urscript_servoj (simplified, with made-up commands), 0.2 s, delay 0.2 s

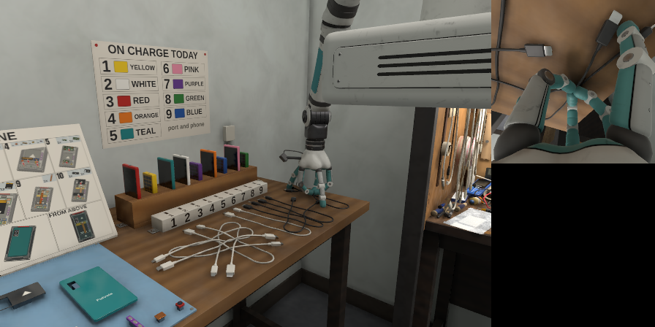R joints 39 68 87 2 25 73, 487 -340 10, 0 1 -100, -40 -91 -1, 0, tips 0 -7 133, 94 -30 143, 5 6 134, -6 6 133, -94 -30 143. Torso joints 851. Base. Camera -31 560 354, 65 -72 -23, -74 -67 -1
servoj([0.6780, 1.1866, 1.5267, 0.0291, 0.4310, 1.2822])
rq_move(255)
set_thumb([0.000, -0.007, 0.133])
set_index([0.094, -0.030, 0.143])
set_middle([0.005, 0.006, 0.134])
set_ring([-0.006, 0.006, 0.133])
set_little([-0.094, -0.030, 0.143])
set_torso([0.851])
set_base([0.000, 0.000, 0.0000])

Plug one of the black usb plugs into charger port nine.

servoj([0.6773, 1.1873, 1.5255, 0.0264, 0.4310, 1.2851])
rq_move(218)
set_thumb([0.000, -0.019, 0.132])
set_index([0.112, -0.036, 0.129])
set_middle([0.011, 0.015, 0.133])
set_ring([-0.010, 0.015, 0.133])
set_little([-0.113, -0.037, 0.130])
set_base([0.000, 0.000, 0.0001])
